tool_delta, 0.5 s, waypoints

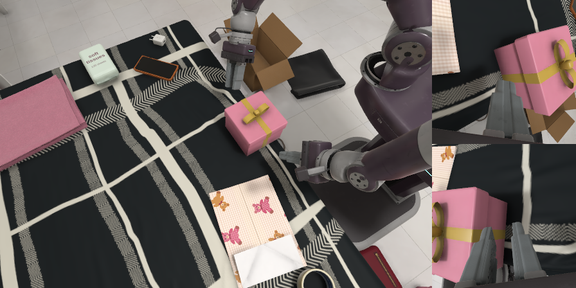R 44 667 539, -14 76 -63, -65 41 64, 22. L 179 661 292, -52 71 47, 3 -54 84, 0. Camera 1330, -1 90 44, 100 1 0

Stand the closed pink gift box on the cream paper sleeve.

R489509519499500500500 L485521546495498464501
